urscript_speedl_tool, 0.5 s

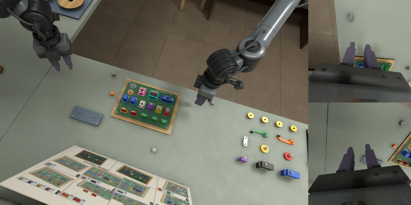R -271 571 419, 0 100 0, 97 0 23, 31. L 227 637 343, 0 100 0, -37 0 -93, 26. Base. Camera 703, 7 89 45, 100 -8 0

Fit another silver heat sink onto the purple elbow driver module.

speedl(in_tool([0.000, 0.000, 0.000, 0.00, 0.00, 0.00]), a=5) # right
rq_move(171) # right
speedl(in_tool([0.109, -0.070, 0.045, 0.00, 0.01, 0.06]), a=5) # left
rq_move(185) # left
set_base([0.000, 0.000, 0.000])
